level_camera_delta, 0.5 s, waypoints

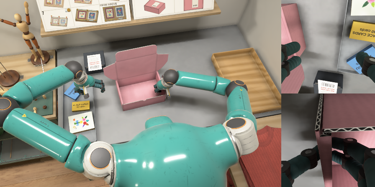R 123 1124 714, -10 94 32, -96 -1 -27, 3, tips 0 -12 143, 12 9 144, -12 9 147. L -228 977 608, 13 97 19, -97 17 -16, 79, tips 0 49 145, 12 -47 146, -12 -47 147. Base. Camera 1944, 0 85 52, 100 -1 0

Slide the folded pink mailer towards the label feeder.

R501501497500500500497t500516492i500486493m500481490 L501498497501500500501t500500500i500500500m500499500 B497499500
